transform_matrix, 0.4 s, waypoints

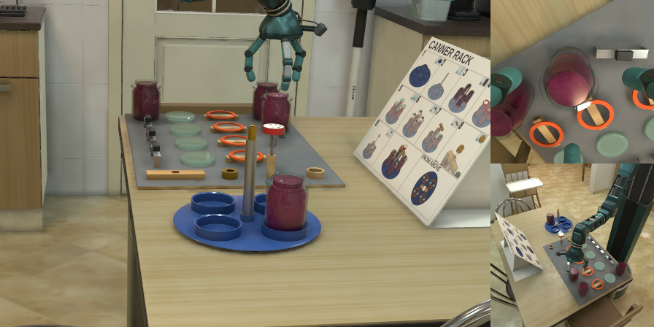R 578 88 137, 0 0 -100, -93 -38 0, 104, tips 0 -61 152, 52 30 152, -52 30 152. Base. Camera -175 -1592 509, 36 88 -30, 93 -36 5
matrix: 0.378 -0.926 -0.002 0.578 -0.926 -0.378 -0.001 0.088 0.000 0.002 -1.000 0.137; gripper: 0.104; thumb: 0.000 -0.061 0.152; index: 0.052 0.030 0.152; middle: -0.052 0.030 0.152
base: 0.000 0.000 0.000

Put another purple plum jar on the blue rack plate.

matrix: 0.380 -0.925 0.002 0.580 -0.925 -0.380 0.006 0.091 -0.005 -0.004 -1.000 0.137; gripper: 0.105; index: 0.053 0.031 0.152; middle: -0.053 0.030 0.152
